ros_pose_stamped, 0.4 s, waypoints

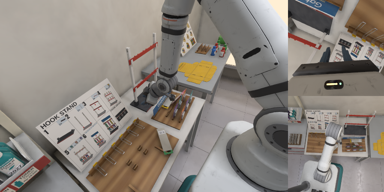R 563 -67 917, 65 2 -76, -45 82 -36, 38. Base. Camera 155 319 1415, 56 -53 -64, -73 -67 -8
pose: {position: {x: 0.5634, y: -0.0674, z: 0.9172}, orientation: {x: -0.285, y: 0.895, z: -0.097, w: 0.330}}
gripper: {position: 0.0376}
base: {forward: 0.0000, left: 0.0000, turn_left: 0.000}

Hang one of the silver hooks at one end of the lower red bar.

pose: {position: {x: 0.5505, y: -0.0051, z: 0.8265}, orientation: {x: -0.101, y: 0.890, z: 0.013, w: 0.445}}
base: {forward: 0.0002, left: 0.0000, turn_left: 0.000}
